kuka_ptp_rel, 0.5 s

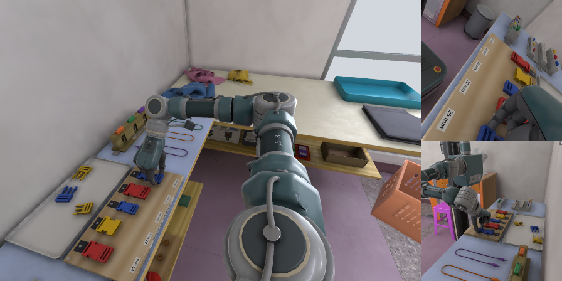R joints 75 80 -81 95 124 -81 -90, 422 -331 31, 2 2 -100, -18 98 1, 17, tips 15 25 124, 15 67 125, 6 45 62, -10 43 56, -22 42 51. Torso joints 579. Camera 92 -80 509, 36 -67 -65, -88 -47 0

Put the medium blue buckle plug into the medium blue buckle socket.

PTP_REL {A1 0.08, A2 -2.78, A3 0.43, A4 -2.90, A5 -0.40, A6 -0.52, A7 0.18}
GRIP(1.2)
